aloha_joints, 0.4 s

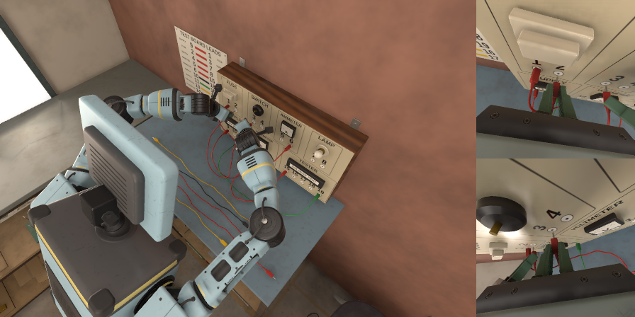R joints 126 11 -97 69 -102 36 -92, 707 68 276, 65 54 -53, 1 -71 -71, 12. L joints 134 30 -102 81 72 -63 56, 711 182 278, 70 -1 -71, -2 -100 0, 12. Torso joints 435. Base. Camera 113 -419 1099, 44 40 -81, 68 -74 0
[2.338, 0.530, -1.785, 1.407, 1.253, -1.099, 0.976, 0.11, 2.202, 0.194, -1.699, 1.207, -1.787, 0.630, -1.612, 0.11, 0.435, 0.000, 0.000, 0.000]

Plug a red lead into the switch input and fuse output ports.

[2.327, 0.510, -1.778, 1.359, 1.261, -1.090, 0.947, 0.00, 2.192, 0.171, -1.686, 1.146, -1.740, 0.638, -1.679, 0.00, 0.435, 0.000, 0.000, 0.000]
